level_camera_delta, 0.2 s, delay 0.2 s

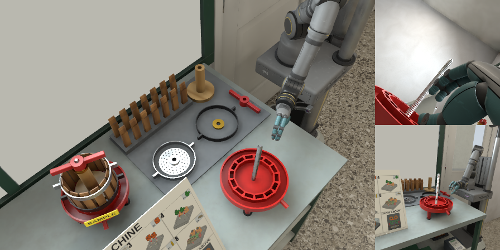R 230 900 607, -34 56 -76, -29 -83 -48, 28, tips 13 19 104, 20 60 105, 5 60 105. Base. Camera 1024, -5 80 59, 100 6 0

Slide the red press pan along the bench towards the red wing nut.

R489495511496504509501t500500500i500500500
